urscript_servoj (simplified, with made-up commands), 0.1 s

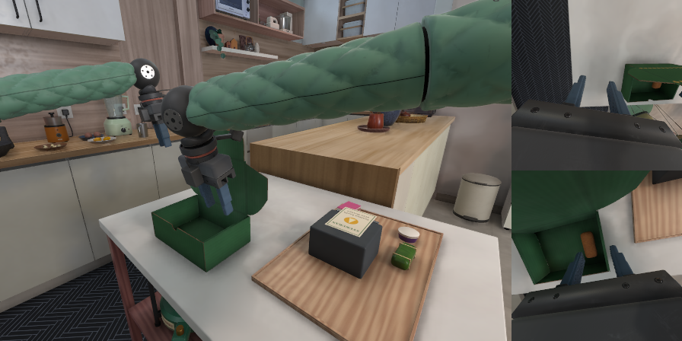R joints 105 17 -100 106 87 -85 107, 714 110 133, 25 -8 -96, -32 -95 0, 47. L joints 97 51 -85 79 99 -93 -1, 907 409 214, 6 -16 -99, -51 -85 11, 40. Torso joints 451. Base. Camera 305 -138 364, 89 34 -31, 36 -93 -1
right: servoj([1.8383, 0.2996, -1.7522, 1.8417, 1.5232, -1.4766, 1.8655])
right: rq_move(145)
left: servoj([1.6977, 0.8901, -1.4832, 1.3818, 1.7205, -1.6316, -0.0191])
left: rq_move(163)
set_torso([0.451])
set_base([0.000, 0.000, 0.0000])

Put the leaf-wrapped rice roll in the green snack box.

right: servoj([1.8651, 0.4158, -1.7498, 1.9164, 1.5408, -1.4862, 1.8246])
left: servoj([1.6980, 0.8892, -1.4833, 1.3801, 1.7206, -1.6322, -0.0199])
set_base([0.000, 0.000, 0.0005])
